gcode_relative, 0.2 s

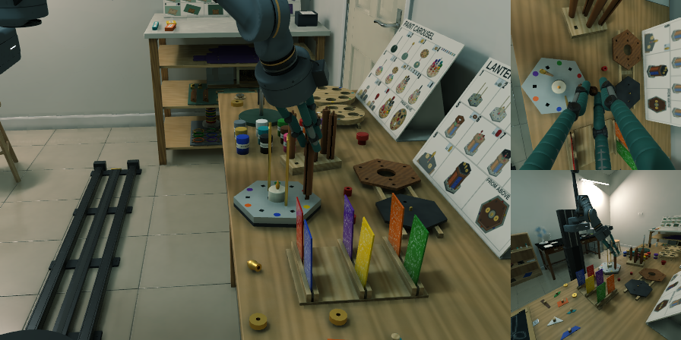R 771 -108 977, 38 33 -86, 66 56 50, 23. Base. Camera 564 -1033 1360, 9 90 -43, 100 -10 0

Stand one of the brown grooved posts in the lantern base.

G91 G1 X-0.7 Y0.7 Z-2.5 A0.1 B0.5 C0.5 S17.7
